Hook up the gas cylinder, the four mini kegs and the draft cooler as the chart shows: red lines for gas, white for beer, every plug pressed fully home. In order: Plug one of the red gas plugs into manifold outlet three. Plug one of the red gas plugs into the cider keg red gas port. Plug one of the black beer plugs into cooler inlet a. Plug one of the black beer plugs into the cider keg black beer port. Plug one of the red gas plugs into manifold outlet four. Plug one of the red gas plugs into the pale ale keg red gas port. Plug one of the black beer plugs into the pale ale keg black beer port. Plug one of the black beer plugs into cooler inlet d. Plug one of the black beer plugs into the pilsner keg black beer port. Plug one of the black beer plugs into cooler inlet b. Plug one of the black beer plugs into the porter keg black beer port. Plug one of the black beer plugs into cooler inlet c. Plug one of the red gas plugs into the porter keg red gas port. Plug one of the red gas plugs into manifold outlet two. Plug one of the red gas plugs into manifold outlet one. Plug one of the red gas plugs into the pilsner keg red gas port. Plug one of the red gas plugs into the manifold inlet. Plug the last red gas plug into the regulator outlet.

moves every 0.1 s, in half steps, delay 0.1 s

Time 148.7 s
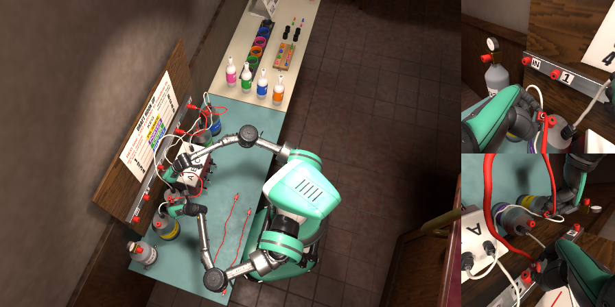C564 R403875409447563556472550418005t515534624i515562625m507545562r490543556l478542551e507836437 L408894372465569563586497552004t505468623i517443626m507455562r490457556l478458551e470857274

R504536526499502497500 L512486523505500485500
R500532524499502497500 L500492530505500485500
R496522518 L488496536503500484500
R491510511 L474502530505500485500
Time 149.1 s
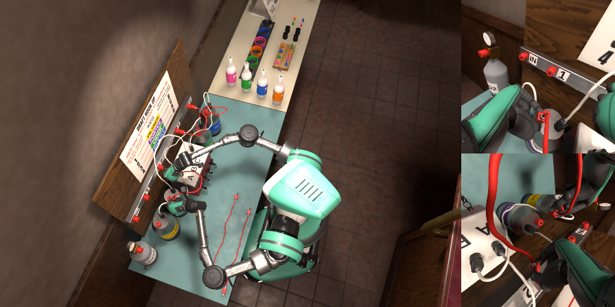C564 R403882414449564557471550418005t516534624i515562625m507545562r490543556l478542551e508839440 L409893377472571565585487551004t504468622i517443626m507455562r490457556l478458551e469856277

R489504506 L467506520504500486500
R488498503t504535483 L466512511502500490500
R485498504 L471512507502500495500
R485498504 L476512505502500496500e497498512
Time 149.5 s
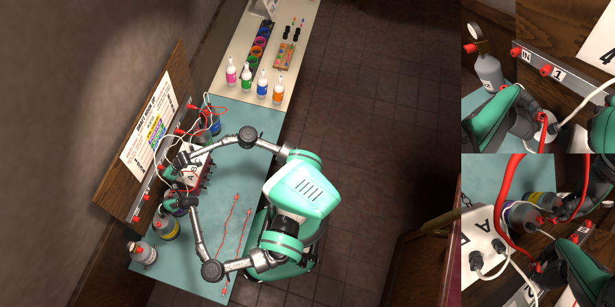C564 R401883416449564557472550418005t516534624i515562625m507545562r490543556l478542551e507841438 L403894381478572566583478551004t504468622i517443626m507455562r490457556l478458551e467856283

R488498503 L483510503
hold
hold
R498500504
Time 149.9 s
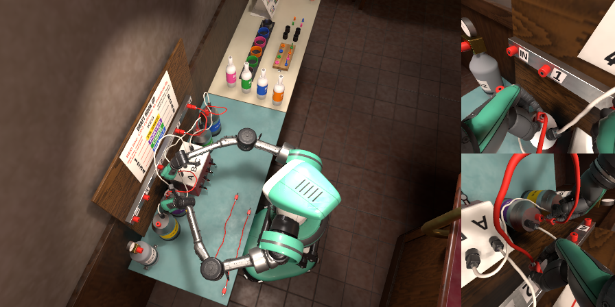C564 R399883416449565557472550418005t516534624i515562625m507545562r490543556l478542551e506841435 L400896382479571567583477551004t504468622i517443626m507455562r490457556l478458551e467856285

hold
hold
hold
R499500502500502500500
Rt503534483 L498500499499500497500
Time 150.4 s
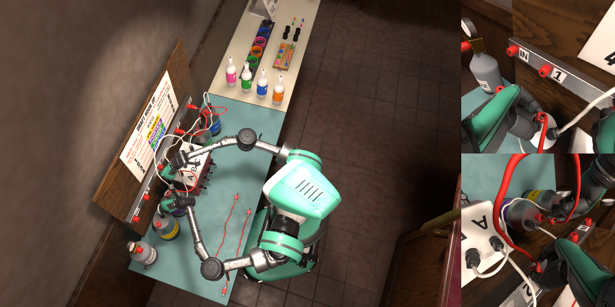C564 R399883416449565557472550418005t516534624i515562625m507545562r490543556l478542551e506841435 L400896382479571567583477551004t504468622i517443626m507455562r490457556l478458551e467856285

L496502498495500491500
L498504499495500491500
L500508500496500494500
L500514500
